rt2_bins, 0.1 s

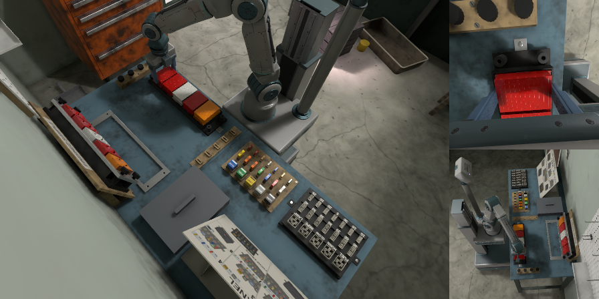R 312 -330 60, 0 0 -100, -100 -2 0, 83. Base. Camera 713 377 873, -36 -30 -88, -71 70 5

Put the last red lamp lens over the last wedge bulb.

0 128 128 128 128 128 128 4 128 128 128
